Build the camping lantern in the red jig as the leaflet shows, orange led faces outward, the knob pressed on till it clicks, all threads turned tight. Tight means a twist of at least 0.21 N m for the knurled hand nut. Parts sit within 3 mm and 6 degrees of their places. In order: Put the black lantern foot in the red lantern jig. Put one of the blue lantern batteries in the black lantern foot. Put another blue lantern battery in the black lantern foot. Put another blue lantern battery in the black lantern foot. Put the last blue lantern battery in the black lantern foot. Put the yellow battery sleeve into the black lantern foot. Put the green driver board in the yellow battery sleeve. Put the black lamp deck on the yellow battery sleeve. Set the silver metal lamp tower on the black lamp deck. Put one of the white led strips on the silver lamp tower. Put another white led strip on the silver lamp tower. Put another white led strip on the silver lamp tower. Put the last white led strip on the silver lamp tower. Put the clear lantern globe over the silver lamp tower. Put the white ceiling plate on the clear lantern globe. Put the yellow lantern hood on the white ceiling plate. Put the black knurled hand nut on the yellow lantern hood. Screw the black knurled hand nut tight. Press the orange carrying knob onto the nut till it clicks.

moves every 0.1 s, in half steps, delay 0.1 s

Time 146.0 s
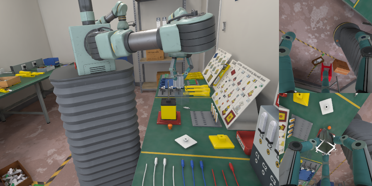C522 R540560442499600500403499524039t500479646i525515645m472517646e538510373 L467529599500600500576500435142t500582647i571459647m429459647e406503611

R482494651502478500500
R464514627502478500500
R456536596502480500500
R460554554502486500500
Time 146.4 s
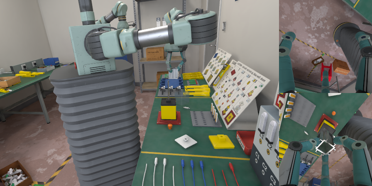C522 R538558468499600500401499512040t500479646i524515645m471516647e549509399 L466529599500600500576500435142t500582647i571459647m429459647e405503611

R476566522i495498499m510494497
R492570503
R498572496
R500572496500500500500
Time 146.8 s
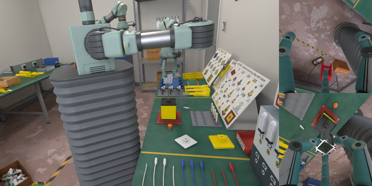C522 R533568475499600500400499506040t500479646i525515645m471516647e551516406 L466529599500600500576500435142t500582647i571459647m429459647e405503611

R498572498
R498572498
R498570498i495497498m510494497
R498562496
